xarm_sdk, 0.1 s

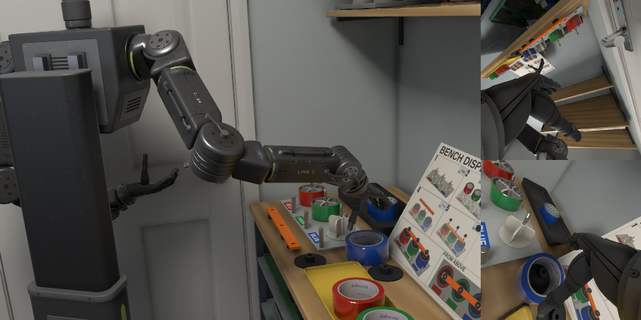R 157 -645 100, 7 -4 -100, 88 -46 8, 81, tips 12 -25 95, 18 103 95, 3 104 96, -10 104 94, -24 99 77. L 250 -72 204, 28 -39 88, -1 91 41, 81, tips 13 10 103, 18 -89 104, 3 -90 105, -11 -90 102, -24 -88 86. Base. Camera -1088 -735 607, 92 29 -27, 28 -96 -7
right.set_servo_cartesian([157.1, -644.7, 100.0, 175.2, 0.0, 62.4])
right.set_gripper_position(850)
right.move_thumb(12.2, -24.6, 95.3)
right.move_index(18.1, 103.4, 95.2)
right.move_middle(3.0, 103.6, 96.3)
right.move_ring(-10.4, 103.5, 93.7)
right.move_little(-24.0, 99.1, 76.9)
left.set_servo_cartesian([250.5, -72.0, 204.2, 25.2, 14.5, 7.4])
left.set_gripper_position(850)
left.move_thumb(12.6, 10.5, 103.3)
left.move_index(17.7, -89.1, 104.2)
left.move_middle(3.3, -89.6, 105.2)
left.move_ring(-10.5, -90.1, 102.1)
left.move_little(-23.6, -87.9, 85.7)
base.move(0.0, 0.0, 0.0)

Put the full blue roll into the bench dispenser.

right.set_servo_cartesian([156.4, -644.3, 94.2, 175.2, 0.0, 64.4])
right.move_thumb(13.2, -23.6, 95.3)
right.move_index(18.1, 101.4, 96.2)
right.move_middle(3.0, 102.6, 97.3)
right.move_ring(-10.4, 102.5, 94.7)
right.move_little(-23.0, 99.1, 76.9)
left.set_servo_cartesian([250.4, -72.2, 204.2, 25.2, 14.6, 7.3])
left.move_thumb(12.6, 10.3, 103.3)
base.move(-0.1, 0.1, 0.0)
